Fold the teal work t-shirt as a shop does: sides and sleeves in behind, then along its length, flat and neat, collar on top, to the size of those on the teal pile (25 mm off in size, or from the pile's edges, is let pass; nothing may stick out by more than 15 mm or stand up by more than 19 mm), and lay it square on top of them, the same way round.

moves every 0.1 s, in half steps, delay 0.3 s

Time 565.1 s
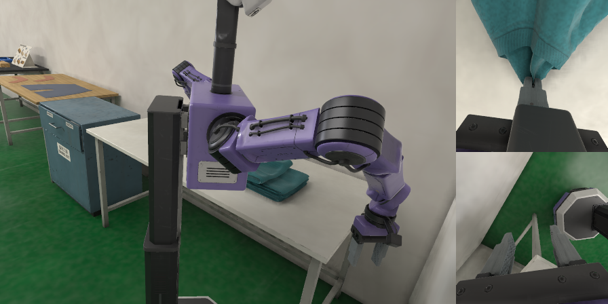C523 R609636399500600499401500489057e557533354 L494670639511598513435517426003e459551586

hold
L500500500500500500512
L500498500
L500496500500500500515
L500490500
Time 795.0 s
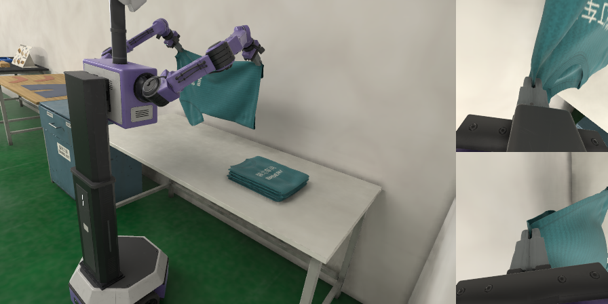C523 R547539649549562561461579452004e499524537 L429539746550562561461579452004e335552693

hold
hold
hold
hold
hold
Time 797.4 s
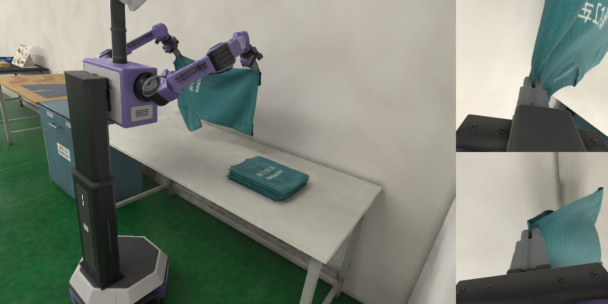C523 R544550646546568557457573447004e500526533 L427550742546568557457573447004e331555692

R476536471490500508500e502508484 L476536471490500508500
R475536469490500508500e502508482 L474536471490500508500
R475538467490500508500e501508482 L475538469489500510500
R473538466489500510500e501510482 L473538466489500510500
R472538464487500509500e501510480 L471538466489500510500
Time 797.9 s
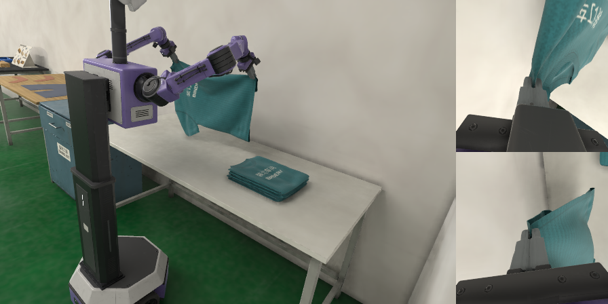C523 R540557641542574552453567443004e500528530 L422557737543574552454568443004e326557692

R470538464487500509500 L470538464487500509500
R468538463487500509500 L469538461487500509500
R469538461487500509500 L467538461487500511500
R469538459489502510500 L467538461487500511500
R467540459487500511500 L467538459487500511500
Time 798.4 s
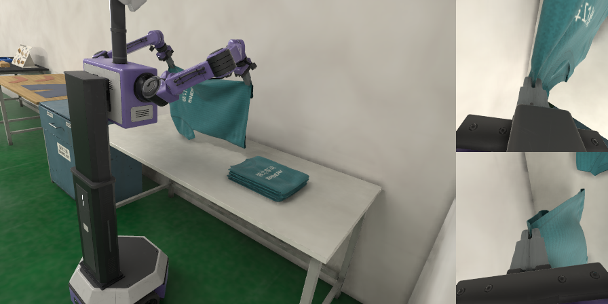C523 R534565634538580546449560438004e501530525 L417565730538580546450560438004e321558690

R467540459487500511500 L467540459487500509500
R465538458487500511500 L467540459487500509500
R466540456487500509500 L465540458487500511500
R466540456487500509500 L463538458487500511500
R466540456487500511500 L466538456487500511500e478512490
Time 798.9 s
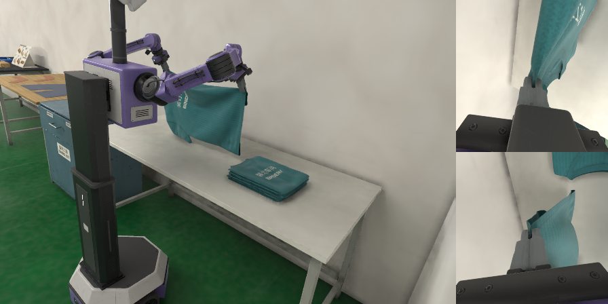C523 R528573625532586539445551433004e500533520 L410574722532586539446551433004e315559688

R465540458487500511500e502524482 L465540458487500511500
R465540458487500511500e506532485 L467540459487500511500
R467542459485500511500e508536484 L467542459487500511500
R467542459487500511500 L467542459487500511500
R469542459487500511500 L467542459487500511500
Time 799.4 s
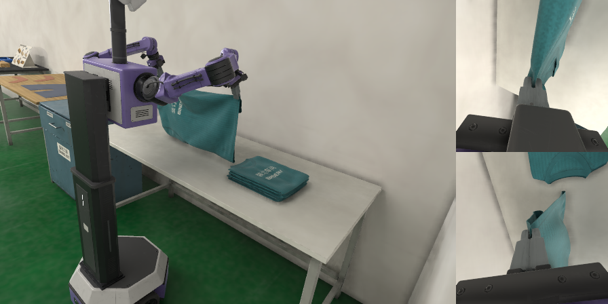C523 R520582617526591532442541429004e501538515 L403582713526591532442541429004e310561685

R469542461487500511500 L467540461487500511500
R469540461485500511500 L469540461487500511500
R468540463485500511500 L468540463487500511500
R470540464487500509500 L470540464487500511500
R470538464487500509500 L470540464487500511500
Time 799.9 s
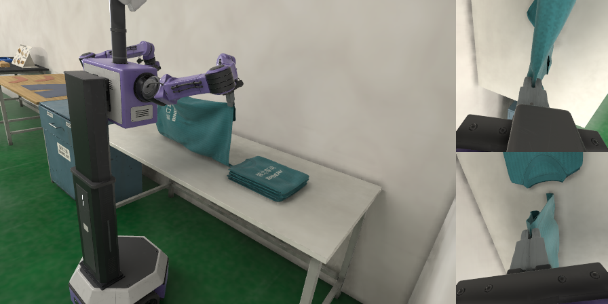C523 R514590608518595523439530426004e501544512 L396590705519595523440530426004e305562683

R470536464487500509500 L470538464487500509500
R472536464487500509500 L470536464487500509500
R472534464489500510500e500532485 L472534464487500509500
R471532466489500510500e501538486 L471532466489500510500
R473530466490500508500 L473530468490500508500
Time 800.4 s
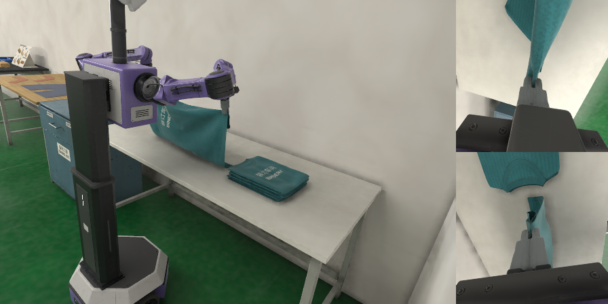C523 R507598601512598515438519424004e501548509 L390599697512598515438519424004e301563680

R475530467490500508500 L475528469492500508500
R475526469492500506500 L475526469492500506500
R475524469492500506500 L475524469492500506500
R476522471493500504500 L475522469492500506500
R476522471493500504500 L476520471493500504500
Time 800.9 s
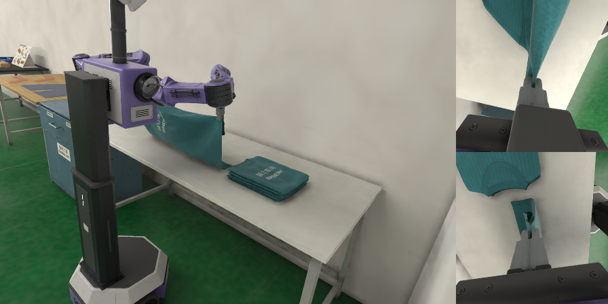C523 R502605594506600508437510423004e501556505 L384605691506599508437510423004e298563677

R478520472495500505500 L478520474495500505500
R478518474495500505500 L480518474495500505500
R481516477495500505500 L482516475495500505500
R481514477 L481514477495500505500
R483512479495500503500 L483514479
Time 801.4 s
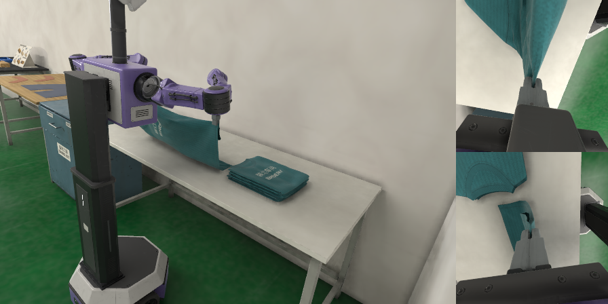C523 R497610588503600504437505423004e499562502 L379610685503600503437505423004e294564674

R486510482495500503500 L484512482497500503500
R491508487
R496504493
hold
hold
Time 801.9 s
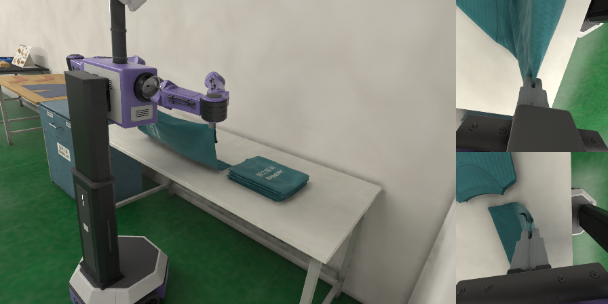C523 R493612584500600501437501422004e498566500 L376613680501600501437501423004e292564672

hold
L498500500
hold
hold
hold
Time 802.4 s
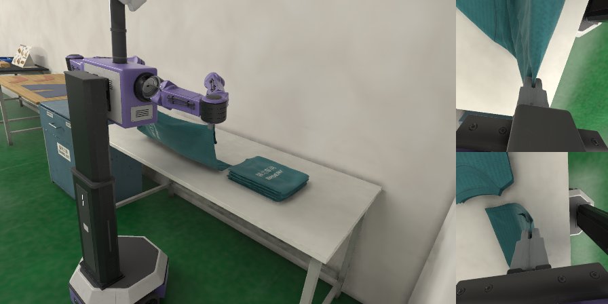C523 R493613583500600500437500423004e498567500 L376613680500600500437500423004e292564672

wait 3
R497500495497500503500 L497500497497500503500
R494500492495500505500 L494500492495500505500
R489500487492500506500 L491500487492500506500
R487500484490500506500 L487500484490500506500
R484500482490500508500 L486498482490500508500
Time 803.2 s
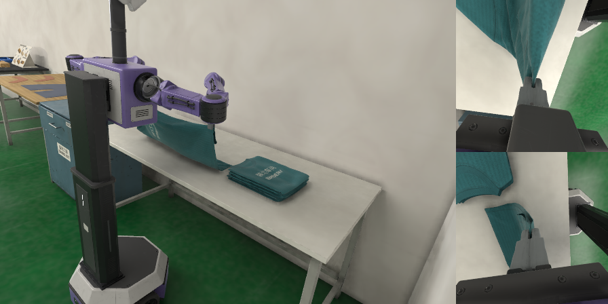C523 R493613583499600499437499423004e498567500 L375613679499600499437499423004e292564672

R485500480489500510500 L483498479487500509500
R483498479487500511500 L483498479487500511500
R483498479487500511500 L483500479487500511500
R485500480487500509500 L484500482489500510500
R485500480490500508500 L484500482489500510500
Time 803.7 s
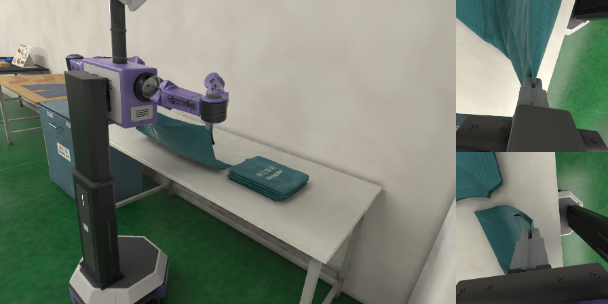C523 R490613579493599492437490423004e498566500 L372613676494599492437490423004e292564672

R488500483490500508500 L486500482490500508500
R489500487492500506500 L489500485492500506500
R494500492
R497500495 L497500497
hold
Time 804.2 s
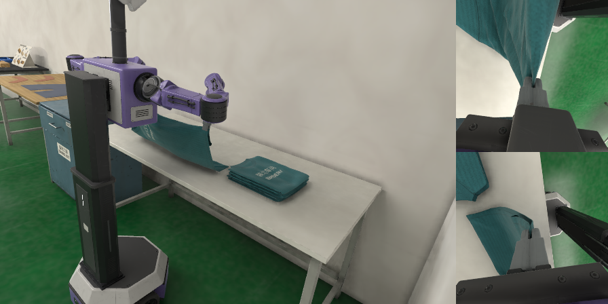C523 R487613575487598485438480424004e498566500 L369613672488598485438480424004e292564672

hold
hold
hold
hold
hold
hold
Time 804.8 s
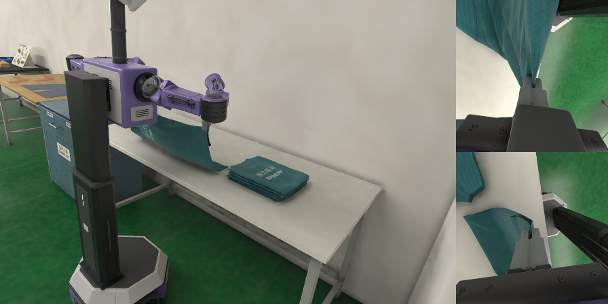C523 R486613575487598484438479424004e498566500 L369613672487598484438479424004e292564672

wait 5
R505500505500500498500 L503500503
R509500513503500497500 L508500508502500499500
R514500518505500497500 L513500516505500497500
R517500521507498496500 L514500518507500496500
R519498523507500496500 L515498520508500494500
R521498524508500494500 L515498520508498494500
R522498526508500494500 L517498523508498494500
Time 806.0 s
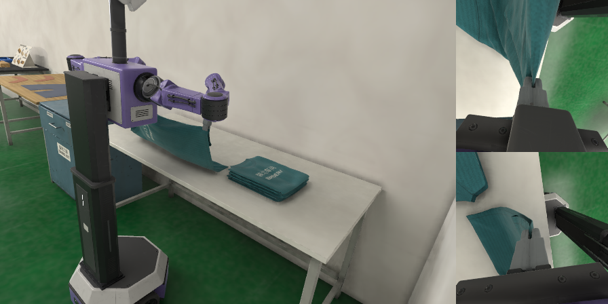C523 R488613577488598486438481424004e499564501 L370613673488598486438481424004e293564673

R522500528508498494500 L519500523508498494500
R523500531508498494500 L520500526508500494500
R525500531508498494500 L522500526508500494500
R527500534508498494500 L524500529508500494500
R529500534510500492500 L524500529508498494500
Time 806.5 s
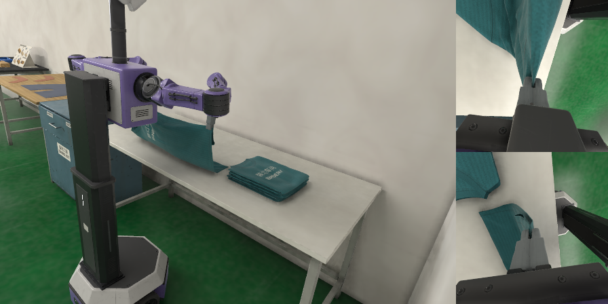C523 R492613582492599490438488423004e500560504 L374613678492599491438488423004e295564675

R530500536510500492500 L525502531508498492500
R530502536510498492500 L525502533508498492500
R531504539508498494500 L527504534508498494500
R529506538 L527506534507500496500
R530510536505500497500 L529510534505500497500
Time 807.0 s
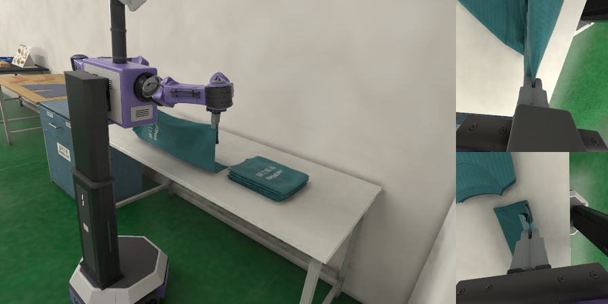C523 R498613589497600496438495422004e502554508 L379613684497600496438495422004e297564677

R530516536 L529516534e524510518
R530524536502500499500 L529524534
R529530534 L527530534
R527532534 L527534534
R527534534 L527536534
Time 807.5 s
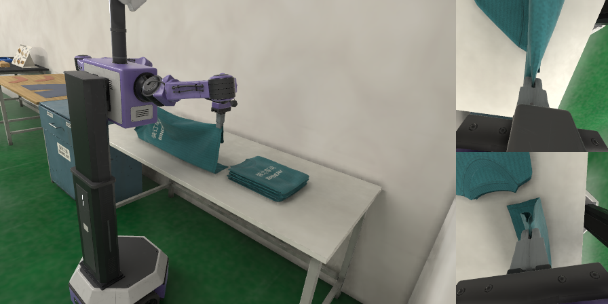C523 R504615597499600499438499421004e504549515 L384616691500600499438499421004e302565681

R527536534 L527536534
R527538534 L527536534
R527538532500500500500 L525538531500500500500e528520513
R527540532 L525540531
R525540531500500502500 L525540531
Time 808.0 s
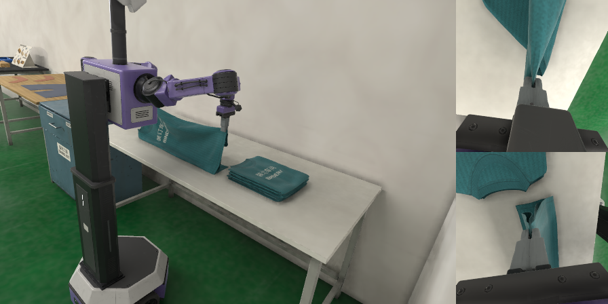C523 R510622604499600499438499421004e506546524 L390623698500600499438499421004e308567685

R523542531 L525542531500498502500
R525542531500500502500 L525542531
R526542529 L523542531498500501500
R526544529498500501500e507518545 L523544531
R524544529 L524544529498500501500
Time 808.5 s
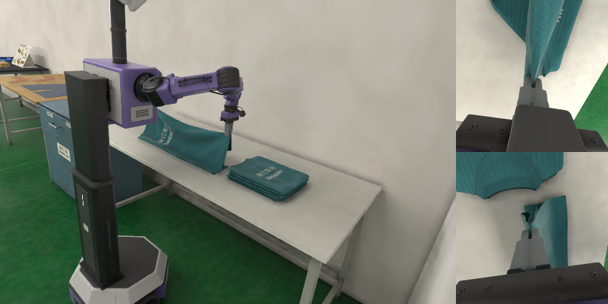C523 R515631611498600498438498421004e509546534 L395631704499600499438498421004e315571688

R524544529 L524542529
R523542531498500500500 L524542529
R524540529 L524540529498500500500
R524540529498500501500 L524540529
R524540529 L523540531498500501500
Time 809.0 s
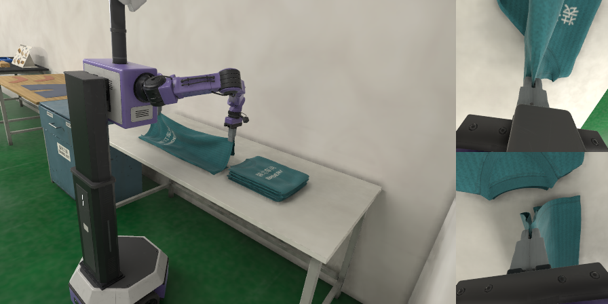C523 R520640617497600497438496421004e510549545 L401640710497600497438496421004e322574690

R524540529 L524540529
R524538529500500502500 L524538529500500502500e538524503
R524536529 L522536526500500502500
R522536526498500501500 L522536526
R520536526 L520536526500500502500
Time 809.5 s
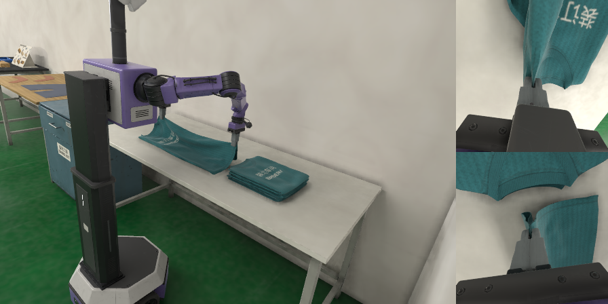C523 R525649623496600495438494421004e510554555 L406649716496600495438494421004e331578692

R520534526 L520534526
R520534526500500500500 L520534526498500501500
R519532523 L519532523
R517532523 L519530523
R517530521500500500500 L517528521
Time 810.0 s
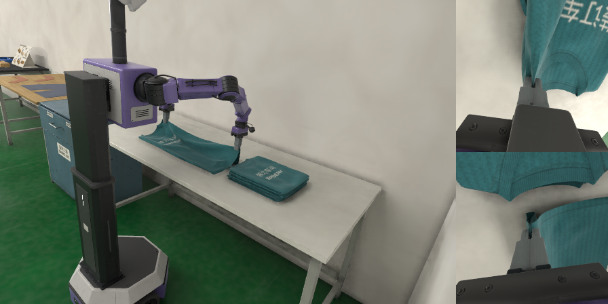C523 R530656628495600494439492422004e508560564 L410656722495600494438492422004e339582692

R517528521 L517528521
R517526521 L517526521
R518524519498500500500 L515526520
R516522518 L514524518
R514522518 L513522516500500500500
